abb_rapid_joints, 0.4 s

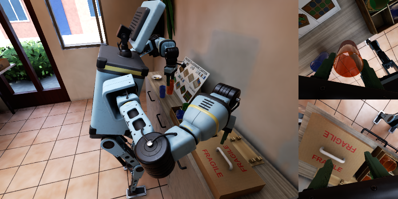R joints 117 87 -82 113 97 -105 -16, 363 -475 212, 0 0 -100, -68 74 0, 70. L joints 127 22 -93 114 -72 87 45, 366 43 215, 0 0 -100, -72 -69 0, 55. Torso joints 468. Base. Camera 21 -822 689, 18 81 -56, 97 -23 -3
T_ROB_R: MoveAbsJ [117.1,87.3,-82.2,113.3,97.2,-104.8,-15.6], vmax, fine, tool0;
T_ROB_R: g_MoveTo 69.6;
T_ROB_L: MoveAbsJ [127.4,22.3,-92.6,114.1,-72.0,87.0,44.6], vmax, fine, tool0;
T_ROB_L: g_MoveTo 55.1;
Set_torso [467.6];
Set_base [0.0,0.0,0.0];

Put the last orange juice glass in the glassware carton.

T_ROB_L: g_MoveTo 47.4;
Set_base [0.0,-63.0,0.0];
